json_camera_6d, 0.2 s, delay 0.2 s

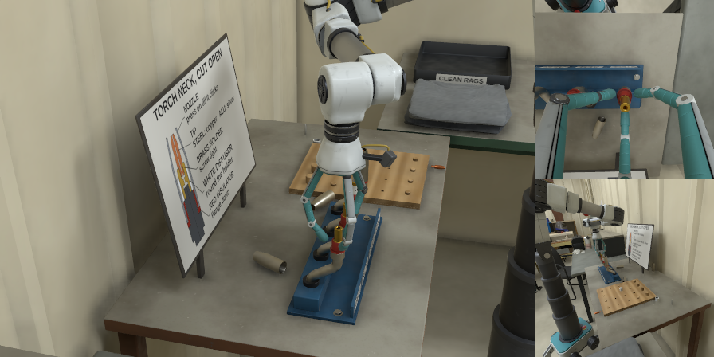R 128 108 1291, 2 89 46, -72 33 -61, 34, tips 0 -23 199, 20 11 200, -21 12 199. Base. Camera 869, -2 -88 -48
{"arm": {"position": [0.128, 0.108, 1.291], "rotation": [0.696, 0.323, -0.642, -0.718, 0.334, -0.610], "gripper": 0.034, "thumb": [0.000, -0.023, 0.199], "index": [0.020, 0.011, 0.200], "middle": [-0.021, 0.012, 0.199]}, "base": [0.000, 0.000, 0.000]}

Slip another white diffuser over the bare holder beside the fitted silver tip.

{"arm": {"position": [0.125, 0.052, 1.292], "rotation": [0.714, 0.312, -0.626, -0.700, 0.342, -0.627], "gripper": 0.021, "thumb": [0.000, -0.017, 0.198], "index": [0.011, 0.006, 0.198], "middle": [-0.013, 0.007, 0.197]}, "base": [0.000, 0.000, 0.000]}
